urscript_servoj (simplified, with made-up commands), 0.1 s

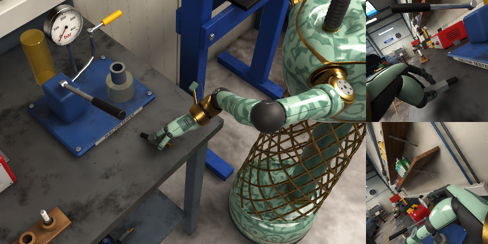R joints 158 70 53 112 -70 -19 92, 435 -143 365, 29 95 -8, 96 -28 9, 81, tips 13 -10 103, 18 89 104, 3 90 105. L joints 115 32 44 115 35 79 -29, 500 192 30, 50 -2 -87, -64 -68 -35, 10, tips 15 -30 102, 25 -51 104, -2 -54 104. Torso joints 664. Camera 489 828 1011, -4 -58 -82, -100 4 2
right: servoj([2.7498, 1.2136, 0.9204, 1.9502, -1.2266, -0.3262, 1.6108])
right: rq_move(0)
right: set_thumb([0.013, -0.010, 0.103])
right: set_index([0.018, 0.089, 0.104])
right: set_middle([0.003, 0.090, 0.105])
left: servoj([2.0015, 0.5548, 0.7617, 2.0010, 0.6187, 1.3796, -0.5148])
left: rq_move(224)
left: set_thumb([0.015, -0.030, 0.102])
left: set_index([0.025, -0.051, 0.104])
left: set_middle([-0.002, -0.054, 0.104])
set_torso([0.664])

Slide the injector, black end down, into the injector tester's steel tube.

right: servoj([2.7519, 1.2167, 0.9197, 1.9529, -1.2276, -0.3273, 1.6109])
left: servoj([2.0494, 0.5674, 0.7712, 2.0229, 0.6564, 1.3831, -0.5439])
left: rq_move(255)
left: set_thumb([0.019, -0.052, 0.092])
left: set_index([0.018, -0.040, 0.100])
left: set_middle([0.004, -0.042, 0.099])
